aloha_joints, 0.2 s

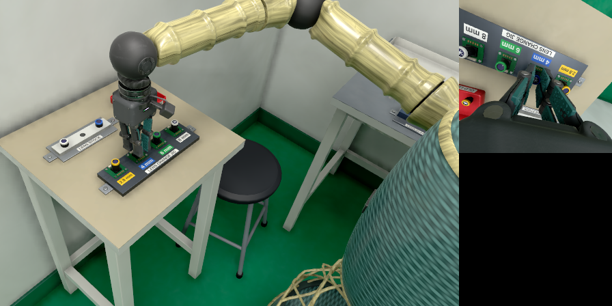R joints 101 9 86 90 101 88 -104, 692 203 856, 0 0 -100, -8 100 0, 13. Torso joints 454. Base. Camera 230 625 1480, 33 -63 -71, -80 -59 15
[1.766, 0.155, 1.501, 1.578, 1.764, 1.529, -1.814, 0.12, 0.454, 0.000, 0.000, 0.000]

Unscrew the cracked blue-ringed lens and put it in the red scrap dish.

[1.746, 0.156, 1.527, 1.576, 1.745, 1.552, -2.273, 0.08, 0.454, 0.000, 0.000, 0.000]
